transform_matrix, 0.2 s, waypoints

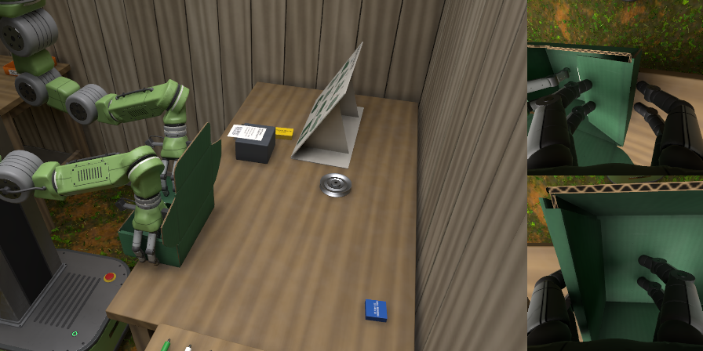R 541 -143 800, 0 -6 -100, 5 100 -6, 66, tips 18 -41 147, 18 41 147, -18 42 146, -18 -40 147. L 536 45 850, 8 -34 -94, 7 94 -33, 63, tips 18 38 146, 18 -41 147, -18 -38 147, -18 38 146. Base. Camera 973 -842 1640, -17 77 -61, 98 21 0
right matrix: -0.999 0.048 -0.002 0.541 0.048 0.997 -0.055 -0.143 -0.001 -0.055 -0.998 0.800; gripper: 0.066; thumb: 0.018 -0.041 0.147; index: 0.018 0.041 0.147; middle: -0.018 0.042 0.146; ring: -0.018 -0.040 0.147
left matrix: -0.994 0.066 0.084 0.536 0.034 0.941 -0.338 0.045 -0.101 -0.333 -0.938 0.850; gripper: 0.063; thumb: 0.018 0.038 0.146; index: 0.018 -0.041 0.147; middle: -0.018 -0.038 0.147; ring: -0.018 0.038 0.146
base: 0.000 0.000 0.000

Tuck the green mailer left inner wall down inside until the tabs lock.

right matrix: -0.999 0.052 -0.005 0.540 0.052 0.996 -0.077 -0.143 0.001 -0.077 -0.997 0.791; gripper: 0.072; index: 0.018 0.047 0.148; middle: -0.018 0.045 0.147
left matrix: -0.985 0.069 0.157 0.533 0.040 0.982 -0.183 0.042 -0.167 -0.174 -0.970 0.842; gripper: 0.060; index: 0.018 -0.038 0.147; middle: -0.018 -0.039 0.147; ring: -0.018 0.039 0.147
